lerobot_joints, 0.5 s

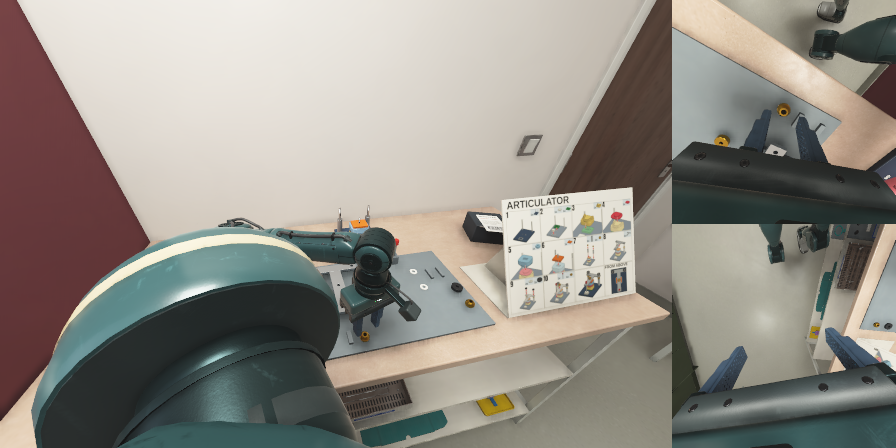R joints 137 36 -105 99 -51 98 -119, 389 -148 372, 0 0 -100, 0 100 0, 110. L joints 4 68 -12 139 70 -101 138, 281 300 64, 0 0 -100, -100 4 0, 36. Torso joints 422. Base. Head 60 32. Camera 74 77 512, 42 73 -53, 86 -50 0
{"right_j1.pos": 137.1, "right_j2.pos": 36.5, "right_j3.pos": -105.2, "right_j4.pos": 99.5, "right_j5.pos": -51.1, "right_j6.pos": 98.1, "right_j7.pos": -119.3, "right_grip.pos": 100, "left_j1.pos": 3.7, "left_j2.pos": 68.4, "left_j3.pos": -12.1, "left_j4.pos": 139.3, "left_j5.pos": 69.8, "left_j6.pos": -101.1, "left_j7.pos": 137.9, "left_grip.pos": 33, "t1.pos": 422.5, "forward.pos": 0.0, "left.pos": 0.0, "turn_left.pos": 0.0, "pan.pos": 59.8, "tilt.pos": 32.3}

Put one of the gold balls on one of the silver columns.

{"right_j1.pos": 137.1, "right_j2.pos": 36.5, "right_j3.pos": -105.2, "right_j4.pos": 99.5, "right_j5.pos": -51.1, "right_j6.pos": 98.1, "right_j7.pos": -119.3, "right_grip.pos": 100, "left_j1.pos": 6.7, "left_j2.pos": 72.2, "left_j3.pos": -16.1, "left_j4.pos": 139.3, "left_j5.pos": 71.7, "left_j6.pos": -97.4, "left_j7.pos": 98.5, "left_grip.pos": 33, "t1.pos": 422.5, "forward.pos": 0.0, "left.pos": 0.0, "turn_left.pos": 0.0, "pan.pos": 59.7, "tilt.pos": 32.3}
